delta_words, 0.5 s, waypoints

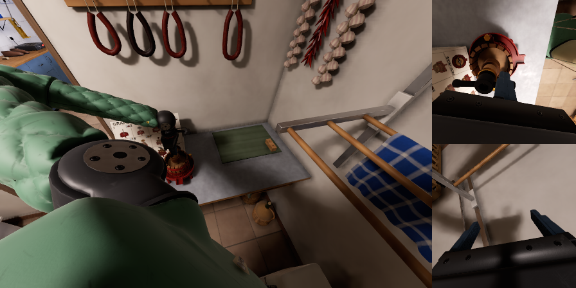R 620 -19 -310, 64 74 18, -1 -23 97, 110. L -218 585 504, 0 100 0, -2 0 -100, 0. Base. Head 46 46. Camera 1619, 0 72 70, 100 0 0

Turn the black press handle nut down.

R left 2 up 1 near 2 tipaway 0 L left 63 away 24 ccw 19 B500500500
